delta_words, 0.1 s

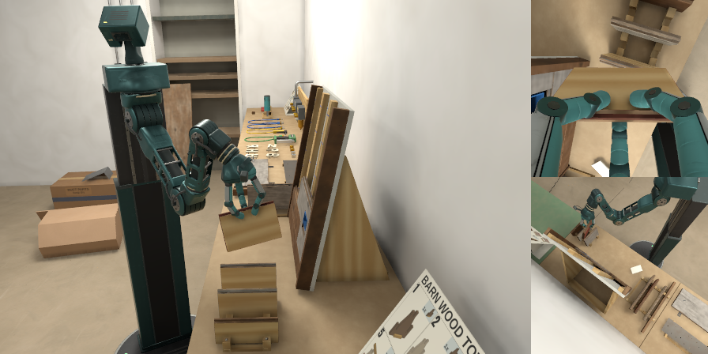R -63 459 999, 18 98 -9, -95 19 24, 24, tips 0 -21 151, 19 11 151, -16 9 158. Base. Camera 1589, -1 34 94, 100 2 0

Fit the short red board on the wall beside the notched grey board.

R right 18 down 20 away 47 tipnear 2 ccw 10 close 15t500505498i493496497m520489490
